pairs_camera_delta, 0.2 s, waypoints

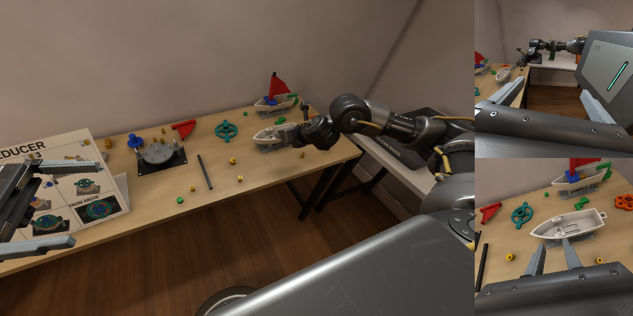R 171 -88 705, -25 -10 96, 94 -24 22, 34. L -236 62 277, 97 -4 24, 18 77 -61, 110. Base. Camera 617, 0 -66 -75

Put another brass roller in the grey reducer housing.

R: position x=+54 y=+22 z=+17 rotation rx=+0.0 ry=+2.3 rz=+2.6 | L: position x=+0 y=+0 z=+0
